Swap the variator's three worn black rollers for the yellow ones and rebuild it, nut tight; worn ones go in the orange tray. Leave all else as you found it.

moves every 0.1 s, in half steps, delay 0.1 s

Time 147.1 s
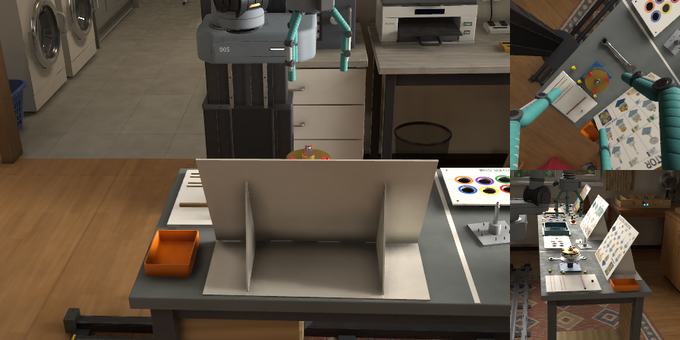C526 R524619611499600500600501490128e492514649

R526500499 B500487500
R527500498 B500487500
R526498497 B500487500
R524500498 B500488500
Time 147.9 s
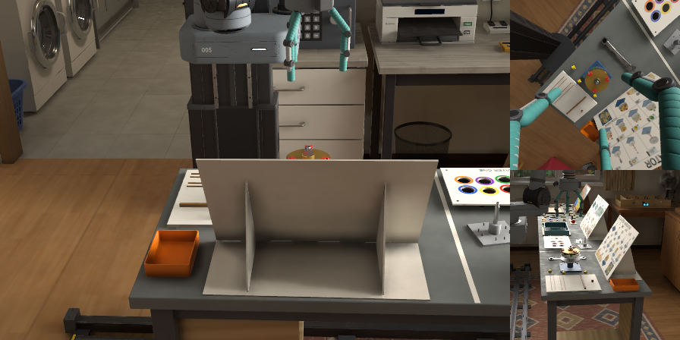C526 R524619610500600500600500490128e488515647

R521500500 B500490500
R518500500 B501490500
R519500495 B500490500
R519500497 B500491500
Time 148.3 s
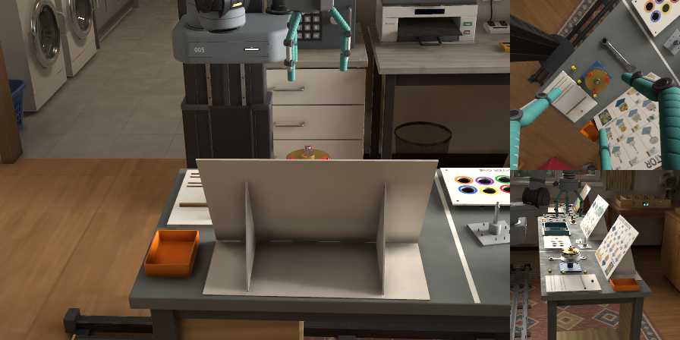C526 R524619610500600500600500490128e487515646

R517500501 B500491500
R517500499 B500492500
R516500497 B500492500
R516500497 B500492500
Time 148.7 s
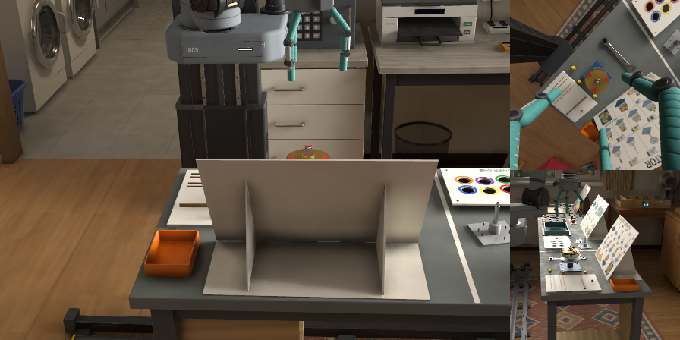C526 R524619611500600500600500490128e486516645

R516500500 B500492500
R513500500 B500493500
R512500498 B500494500
R513500497 B500494500
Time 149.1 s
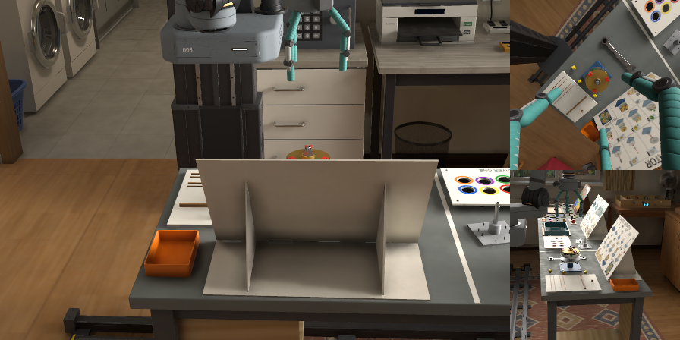C526 R524619611500600500600500490128e485516645

R513500500 B500494500
R510500499 B500495500
R507500499 B500496500
R509500498 B500496500
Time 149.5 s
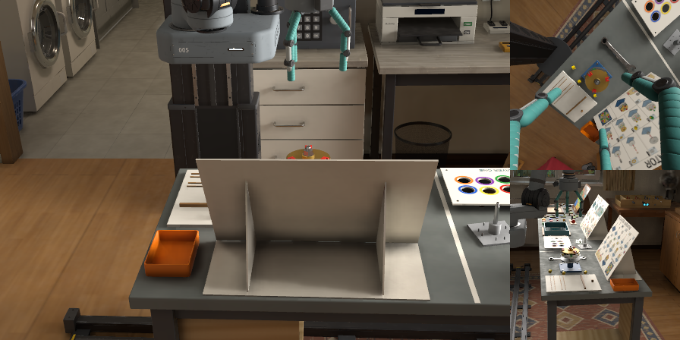C526 R524619611500600500600500490128e485517645

R510500499 B500496500
R507500499 B500496500
R506500500 B500497500
R504500499 B500497500
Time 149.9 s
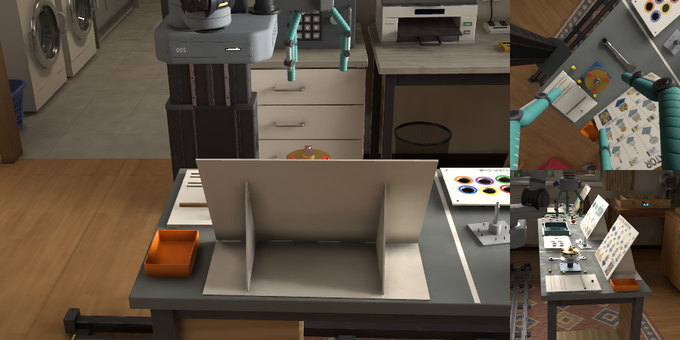C526 R524619611500600500600500490128e484517644

R504500499
R503500500 B500498500
R503500500
hold
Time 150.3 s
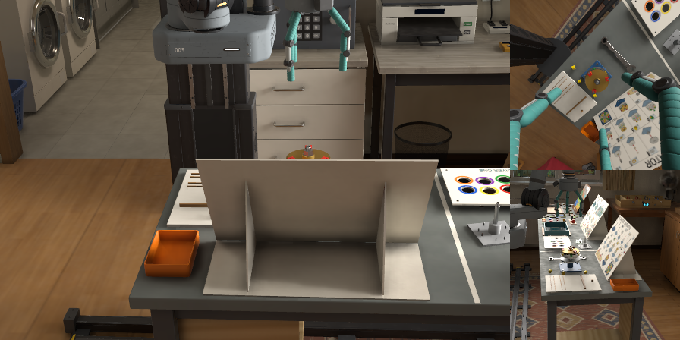C526 R524619611500600500600500490128e484517644

hold
hold
R500502500
R500508500e500510500
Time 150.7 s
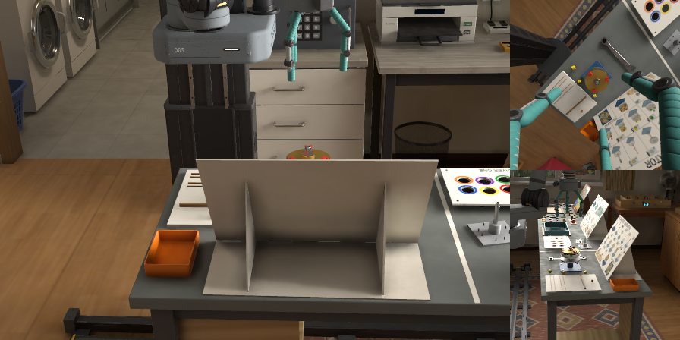C526 R524619611500600500600500490128e484517644

R500522500e500522500
R500536500e500534500
R500546500e502540499
R500550500e503542497
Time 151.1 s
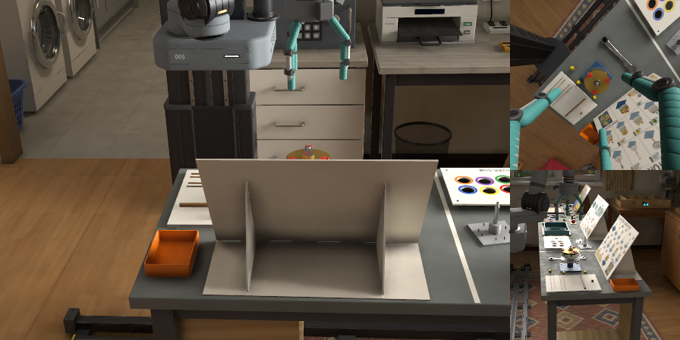C526 R524626611500600500600500490128e484524644

R500546500e502542499
R500540500e500542500
R500538500e498540501
R500540500e500540500
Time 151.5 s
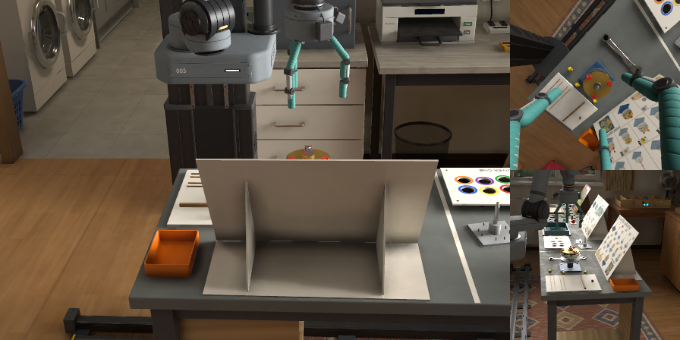C526 R524636611500600500600500490128e485533644

R500540500e500540500
R500540500e500540500
R500540500e500540500
R500540500e500540500
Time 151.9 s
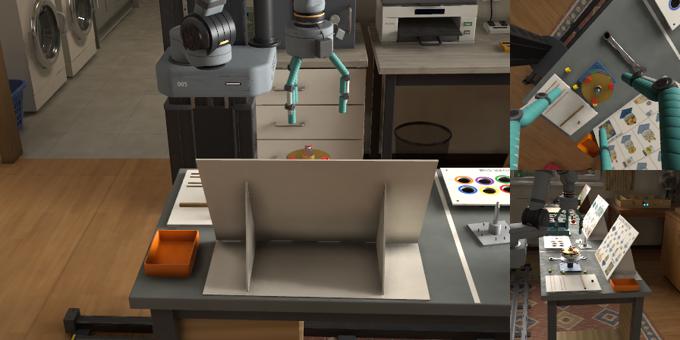C526 R524644611500600500600500490128e485540644

R500540500e500540500
R500538500e498540501
R500532500e497540503
R500522500e495532504
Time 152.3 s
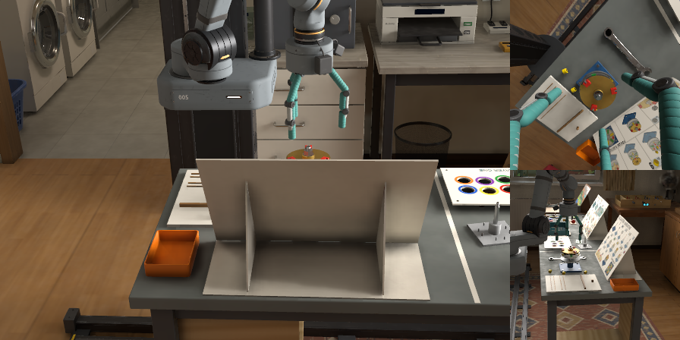C526 R524653611500600500600500490128e484551644

hold
hold
hold
hold
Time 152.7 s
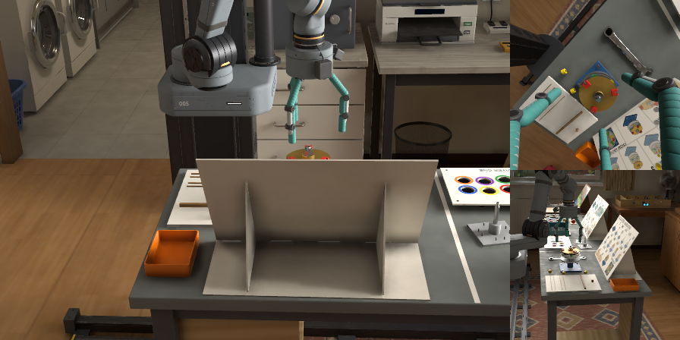C526 R524654611500600500600500490128e484553644

hold
R499500498500508500460
R499502498500520500460
R500502497500536500460
R499502496500552500460
